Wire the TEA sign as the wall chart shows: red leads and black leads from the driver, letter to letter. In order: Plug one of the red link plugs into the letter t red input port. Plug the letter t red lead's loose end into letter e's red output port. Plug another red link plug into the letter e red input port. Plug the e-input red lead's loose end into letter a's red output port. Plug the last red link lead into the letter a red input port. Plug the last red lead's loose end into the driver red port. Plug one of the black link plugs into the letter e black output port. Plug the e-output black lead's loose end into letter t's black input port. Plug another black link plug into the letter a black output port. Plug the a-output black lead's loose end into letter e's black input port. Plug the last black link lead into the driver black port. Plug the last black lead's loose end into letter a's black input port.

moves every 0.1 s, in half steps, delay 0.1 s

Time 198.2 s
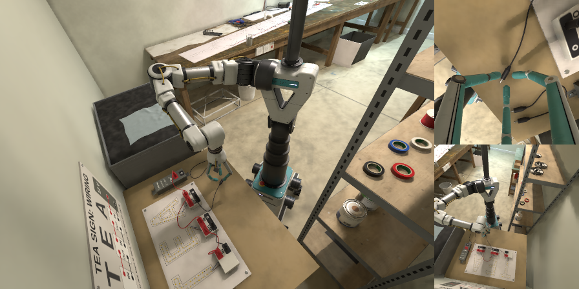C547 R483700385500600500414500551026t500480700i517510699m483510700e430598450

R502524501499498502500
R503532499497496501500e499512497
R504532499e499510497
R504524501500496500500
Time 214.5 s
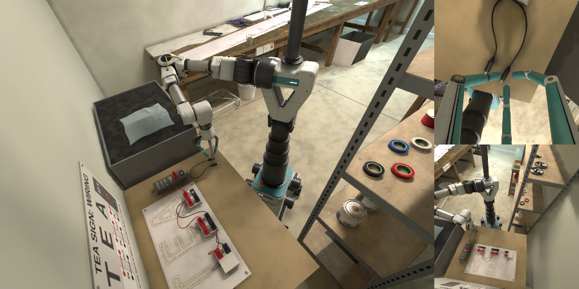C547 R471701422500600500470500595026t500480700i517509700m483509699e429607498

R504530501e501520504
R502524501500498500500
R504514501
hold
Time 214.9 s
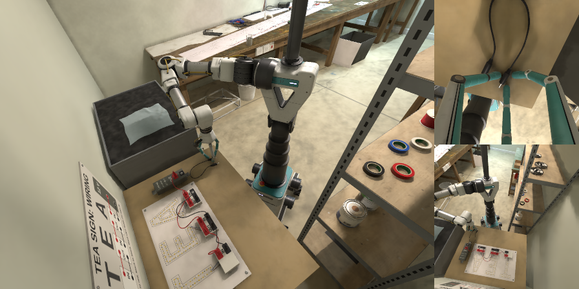C547 R471707423500600500470500595026t500480700i517509700m483509699e429609497

hold
hold
Rt500505500i496498500m504498500
hold
Rt500505500
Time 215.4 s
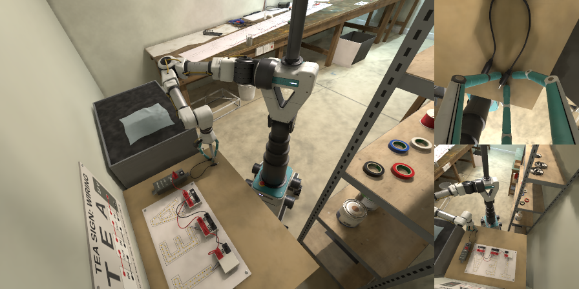C547 R471707423500600500469500595023t500483699i516509699m485509699e429609496

R502502501t500505500i496497500m503498500
Rm503497500
Rt500500499i500499500m499500500
Rt500505498i495497498m505497498
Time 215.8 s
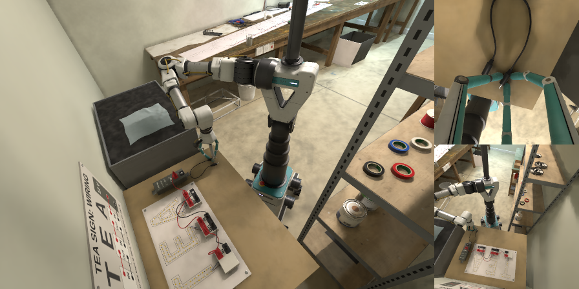C547 R471707422500600499469500595017t500485700i513508700m488508700e429609496

Rt500510497i490493496m510493496
Rt500514495i486491494m515491494
Rt500513496i490492496m510491496
R501502503505500493500t500513496i491492496m509492496
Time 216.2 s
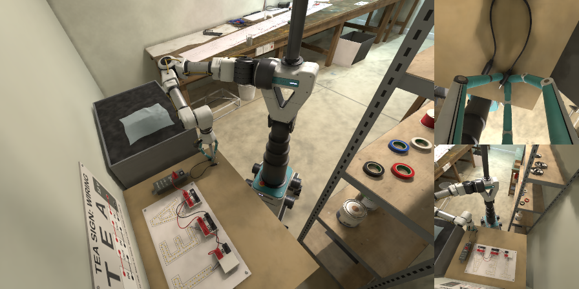C547 R471707422500600500469500595008t500486699i506506697m495506697e429610496

R497502501510500478500
R494502500514498467500
R490504499515498459500
R491504497515496459500
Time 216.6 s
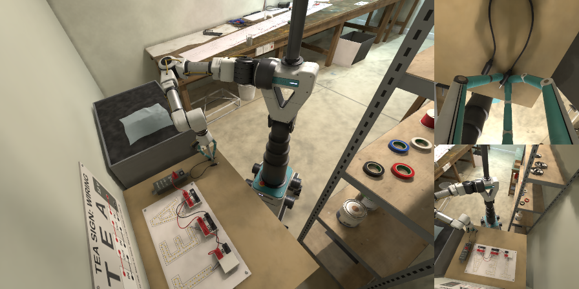C547 R471707422513599505468499595007t500486699i505506697m495506697e429610498

R491506497515498457500
R491508497515498457500
R492508497515498457500
R492508497515496459500
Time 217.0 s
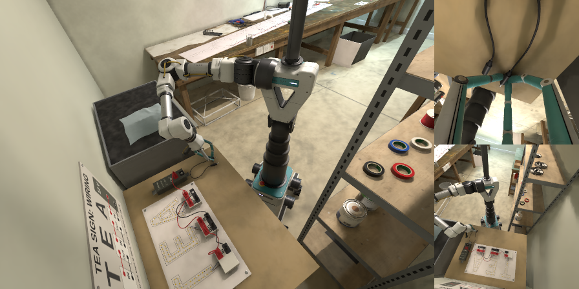C547 R470707422538591514467500594007t500486699i505507697m495507697e429612496

R492510497515496459500
R494508498512498466500
hold
R502504501503500492500i495491497m509492496
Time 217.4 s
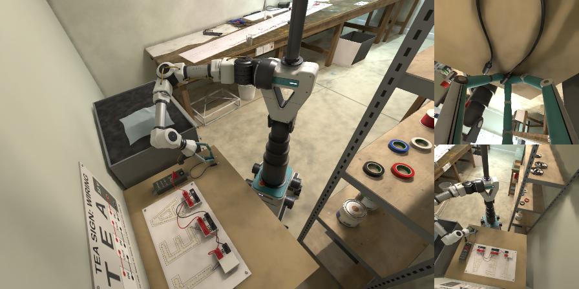C547 R470707422558579521465500594007t500486699i503507696m495506697e428614490

hold
hold
hold
R504500501t500516495i492488496m513490494
R504496501m514489493
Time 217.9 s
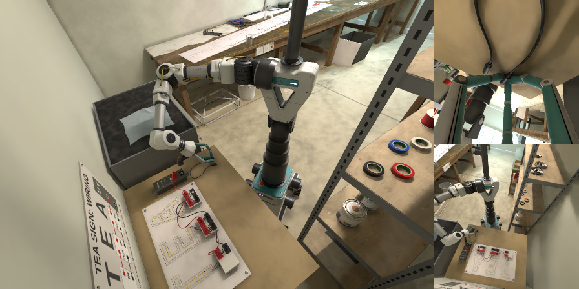C547 R470707422559578522465500594007t500486699i503507696m494506697e427615488

R504490501500500506500t500517494i491488495
R503482499497502514500m514489493
R501468496494504528500
R496458492490506541500
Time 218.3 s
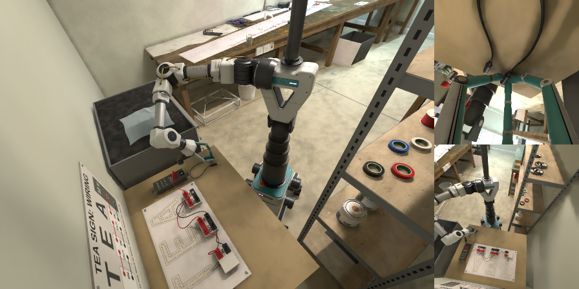C547 R470706422555581521466499594007t500486699i504507697m496506697e428614489

R490452486486506557500e506468532
R484452479485508567500e504464518
R476458472482508574500e501464498
R471466468481510576500e499466478
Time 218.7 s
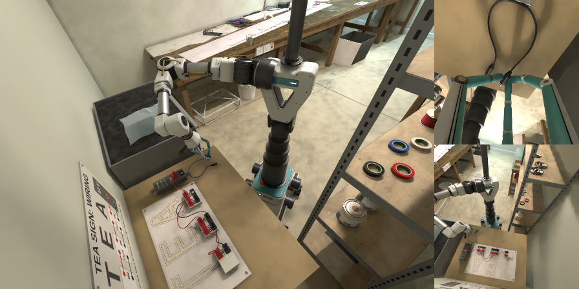C547 R465699419525596512471496596007t500486699i504507697m496506697e429609494

R468472465481510578500e495464454
R467474463481510578500e494458434
R467476463481510578500
R467478463481510578500
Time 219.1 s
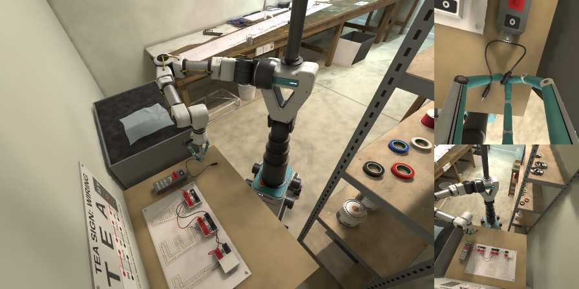C547 R456695412480598501479494598007t500486699i504507697m496506697e428602487

R465478462481510576500i490487494
R465482462481510576500
R463486461481510576500
R463492461482510574500
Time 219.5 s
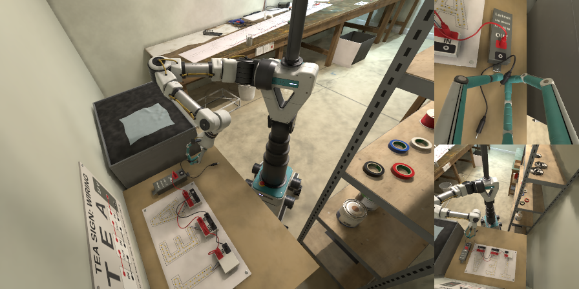C547 R446691405438578495487496599006t500486699i505506697m496506697e428596463

R463500466483508566500
R466508471485506559500e542536377
R472514477488504547500e543526397
R479514482492504535500e545510410
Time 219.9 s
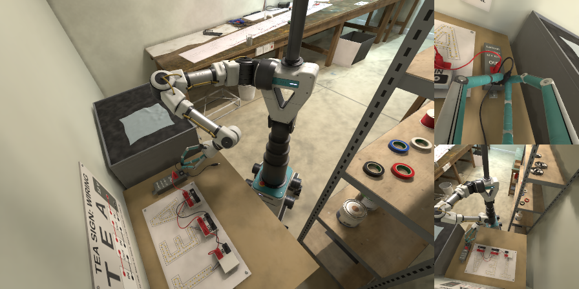C547 R437689399413548492492502600006t500486699i505506697m496506697e434600437

R487512489494502521500e532500441
R495508496
R499504502
hold
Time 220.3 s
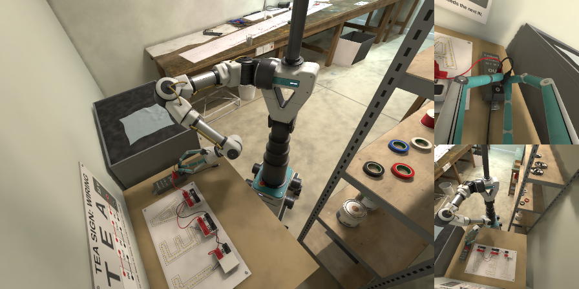C547 R434690397407536492493504600006t500486699i505506697m496506697e441602424

hold
hold
hold
hold
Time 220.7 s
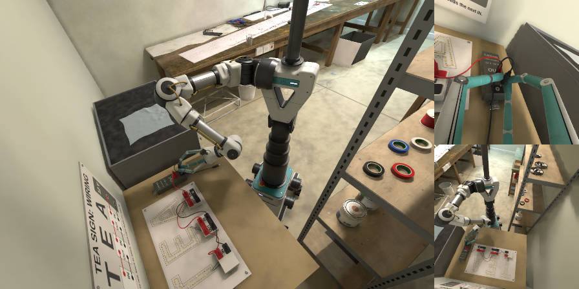C547 R434691397407537492493504600006t500486699i505506697m496506697e441602424

hold
R504496499m512489493
hold
hold
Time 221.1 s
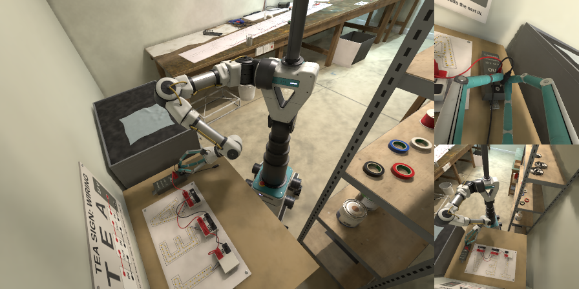C547 R434691397407537492493504600006t500486699i505506697m496506697e441602424

R504500501
R503502499498502499500
R503504499497502497500
R503506499
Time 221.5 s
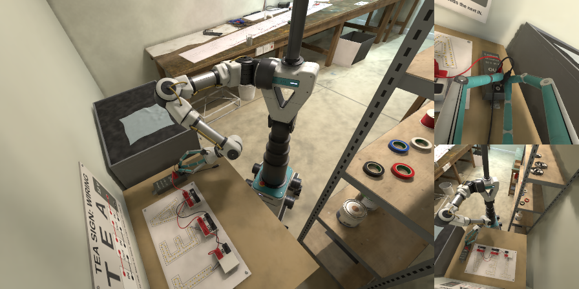C547 R435691397408537493494505600006t500486699i505506697m496506697e441602424

R502510501
R502512501
R502514501
R504514501i490487494m511489494
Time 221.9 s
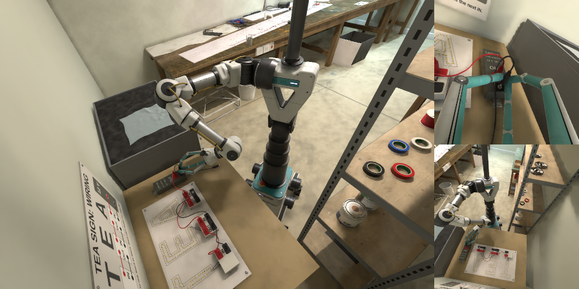C547 R434693397408538493494505600006t500486699i505506697m496506697e441603424

hold
hold
hold
hold
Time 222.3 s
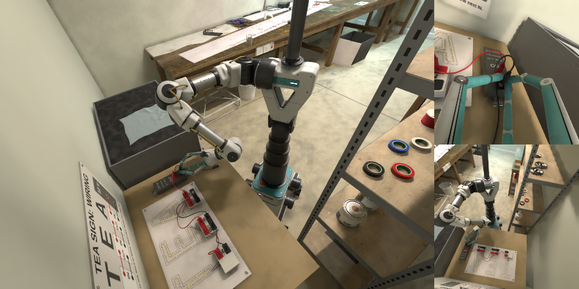C547 R435695397408538493494505600006t500486699i505506697m496506697e441605423

hold
R500502500
R500504500
R500508500
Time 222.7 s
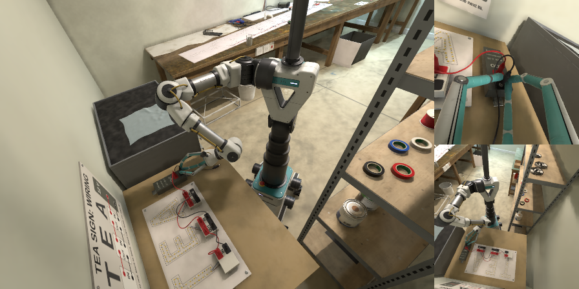C547 R434695397408538492494505600006t500486699i505506697m496506697e441605423

R500510500
R502512501m509488495
R502510501
hold
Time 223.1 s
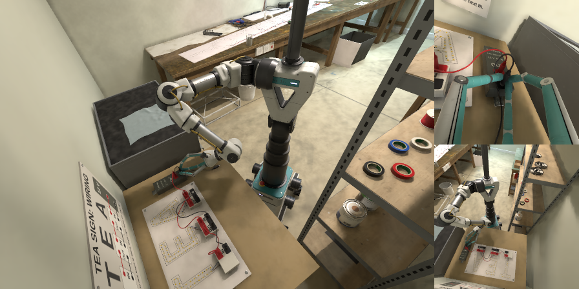C547 R434696397408538492494505600006t500486699i506506697m497506696e441606423

R501506503t500513496i490491496m506491497
R501502503t500505499i496497499m502497499
R501498503t500499500i500501500m499500500
R501492503t500499500i500501500m498501500
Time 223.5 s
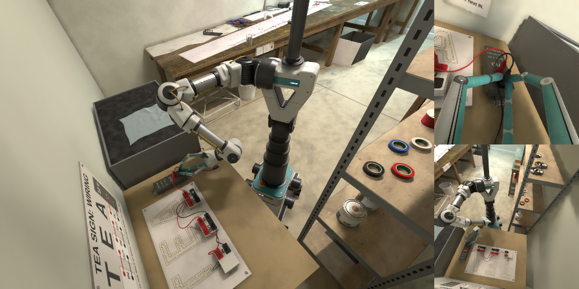C547 R434697397408538492494506600008t500485699i507506698m498506697e441607423

R500486500501500498500t500499500i501501500m498501500
R500484500502498488500t500498500i502500500m498501500
R497482501505496474500t500496500i506502500m494502501
R494478500508492454500t500495500i507502501m490503502
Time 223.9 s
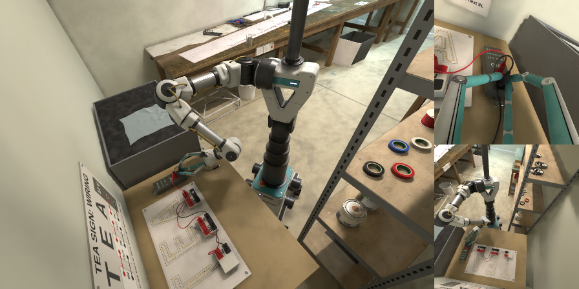C547 R434696397409542492494505600013t500482699i509507698m495508697e440604425

R492476499511490440500t500498500i506502501m490502502e438432673
R492474497512488430500i504501501e436470715
R491474497513486428500i503501501m496500501e448504723
R487474495512486426500e469524701
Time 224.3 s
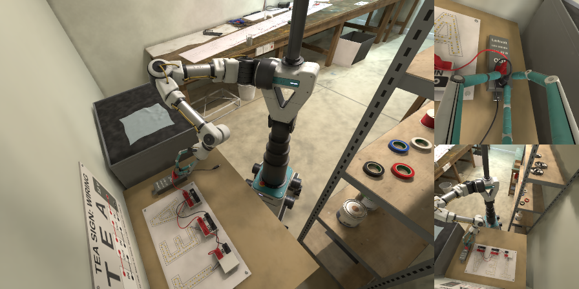C547 R434694397430571492489501599026t500479699i516510699m484510699e431594450

R483474494512486426500e486524663
R484474492512486426500
R484476492511486427500
R487482493507488439500
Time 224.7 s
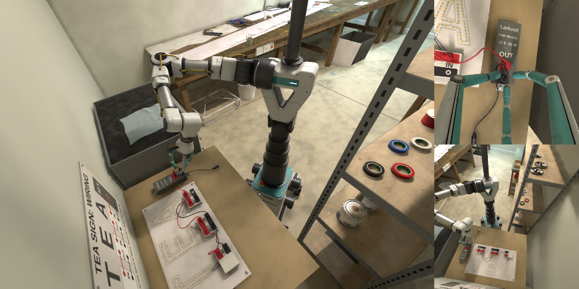C547 R433692396468595494482500598028t500480699i517510699m483510700e428597479

R491486495507490451500t500502500i498499500m502499500
R497492497504494472500t500508500i493496500m507496500
Rt500504500i498499500m502499500
Rt500505499i493496498m507496498
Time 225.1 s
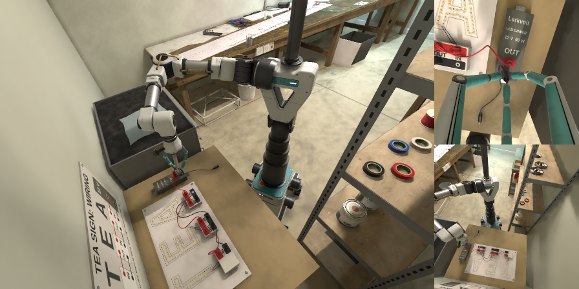C547 R433691396495600497477502597018t500485699i513508699m487508700e428601485

Rt500501500i498499500m502499500
Rt500504500i497498500m504498500
Rt500503501i498499501m502499501
Rt500504500i497498500m503498500
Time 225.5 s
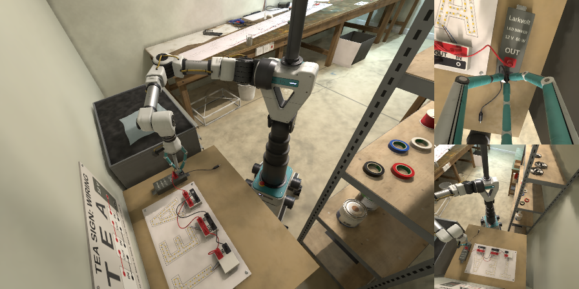C547 R433691396496600497477502597010t500489699i510506699m490506699e428601485

Rt500504499i493496498m507496498
Rt500510496i487492494m514492494
hold
hold
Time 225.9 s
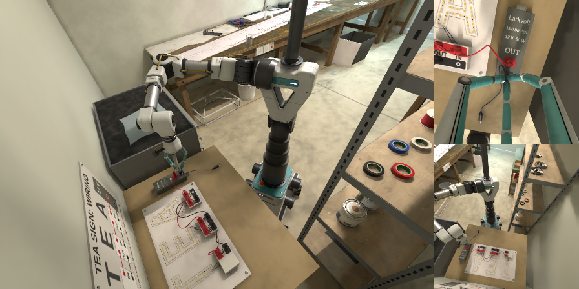C547 R433691396496600497477502597003t500492698i507504698m493504699e428601485

R502496501t500510496i487493494m514492494
Ri486492494m515492494
hold
Rt500510496i485492494m515491493
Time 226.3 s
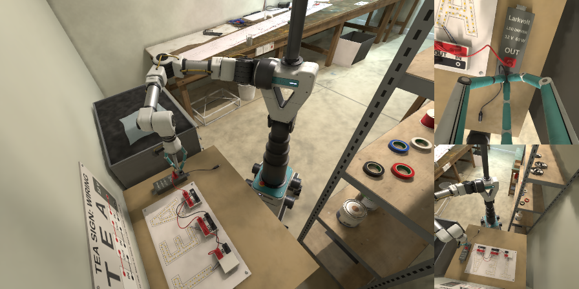C547 R433691396496600497477502597003t500492698i507504698m493504699e428601485

Rt500513495i482490492m519489491
R504500501t500516494i478488490m523487489
R505504504t500517493i478487489m524486488
R505512504i477487489
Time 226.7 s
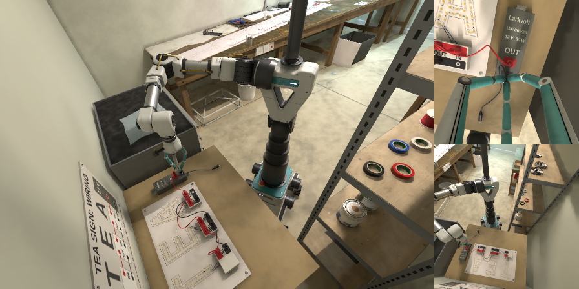C547 R433691396496600497477502597002t500493698i506504698m493504699e428601485

R503518503t500519492i475486487m526485487
R504524501i474485487m527484486
R502528501t500521491i473484485m528483485
Ri471484485m529483485
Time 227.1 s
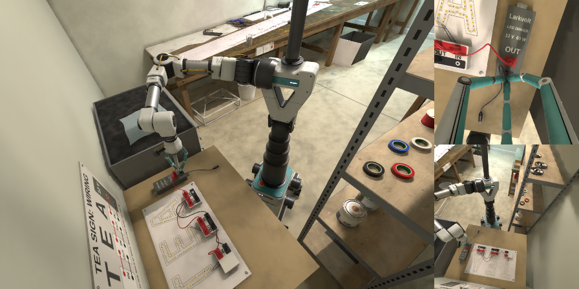C547 R434692396496600496477502597002t500493698i506503698m493504698e428601485

Rt500521491
Rt500524489i468482482m532481482
Rm533480482
R501518503i467481482
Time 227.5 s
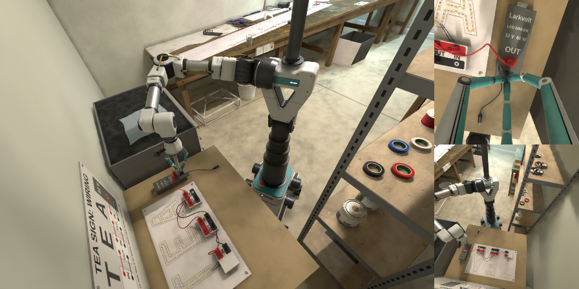C547 R434692396495600497477502597002t500494697i506504698m493504698e428602485

Rt500525488i466480480m535479480
R501516503
R502508501t500518493i474485487m526484487
R504498501t500504499i492495497m509494497
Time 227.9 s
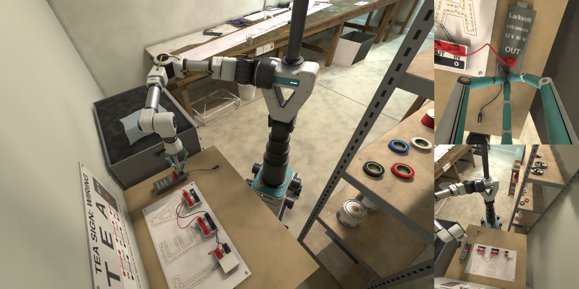C547 R434692396496600497477502597002t500494697i506503698m493504698e428602485

R504496499t500490502i508505501m492504501
R504494499t500492502i506504501m494503501
R506490502t500487502i511507501m488506501
R506486502i508505501
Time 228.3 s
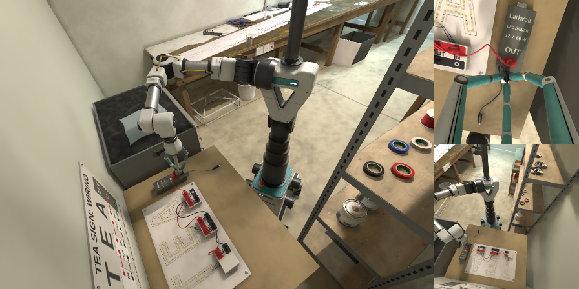C547 R434692396496600497477502597016t500485699i512507699m488507699e428602485

R506482502m495503500
R508478503t500501500i499500500m501500500
R521470506500496500500i498499500
R540466512500490500500
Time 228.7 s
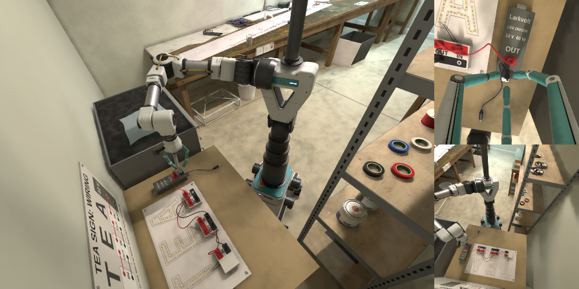C547 R434689396496600497477502597028t500479700i518511699m482510699e428601485

R569474520503482499500e502492511
R597488526503476499500e502492507
R621512535505470498500e499496496
R633530537506466496500e498500489
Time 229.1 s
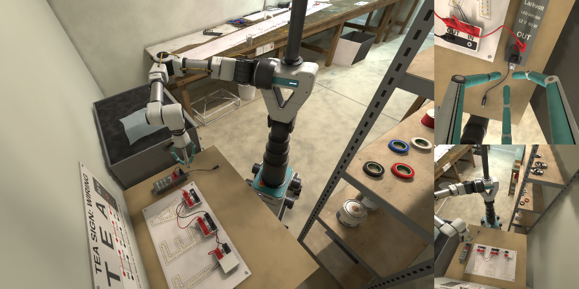C547 R446686399496600497466502594026t500480700i517510699m483510699e428600487

R631546538504466495500
R621552535504470495500
R598548529503476497500
R577544523503482497500
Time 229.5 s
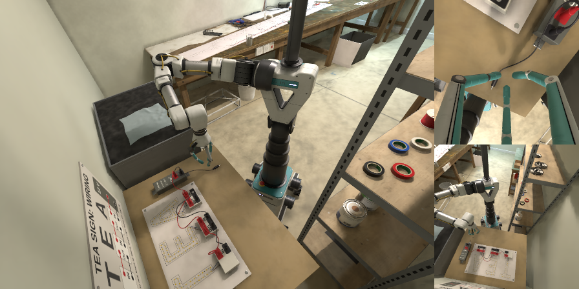C547 R468694405499600499449500586026t500480700i517510699m483510699e428599482

R550532516
R529522508501494498500
hold
R508502503
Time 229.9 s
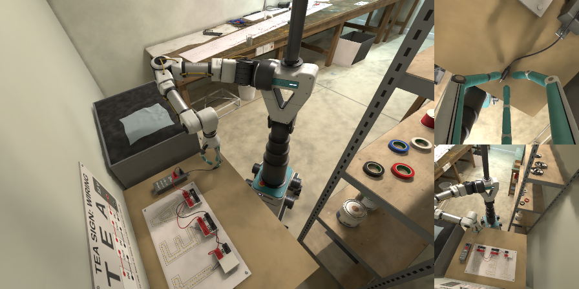C547 R477700408500600500443500582026t500480700i517510699m483510699e427600476

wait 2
R502498501
hold
R504502501496502505500
R504506501492502510500
